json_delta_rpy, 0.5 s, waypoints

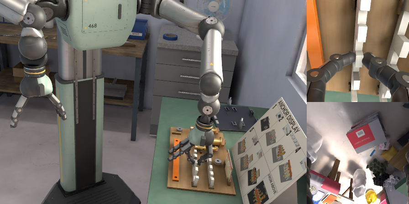R 381 -360 248, 0 0 -100, 0 100 0, 126, tips 0 -75 145, 23 74 147, 0 74 147, -23 74 147. L 602 142 48, -3 -4 -100, 62 78 -5, 5, tips 0 13 144, 23 -98 134, 0 -9 146, -23 -98 134. Camera 1330 -633 788, -72 54 -44, 57 82 8

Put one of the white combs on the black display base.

{"right": {"position": {"x": 0.7, "y": 0.8, "z": 0.1}, "rotation": {"roll": 0.0, "pitch": 0.0, "yaw": 0.1}}, "left": {"position": {"x": -13.9, "y": 27.1, "z": 38.2}, "rotation": {"roll": -0.3, "pitch": 0.1, "yaw": -0.9}, "grip": 0.00, "thumb": {"thumb_x": 0.0, "thumb_y": -12.8, "thumb_z": -6.2}, "index": {"index_x": 0.0, "index_y": 12.5, "index_z": 8.7}, "middle": {"middle_x": 0.0, "middle_y": 20.9, "middle_z": -11.0}, "ring": {"ring_x": 0.0, "ring_y": 12.5, "ring_z": 8.7}}}
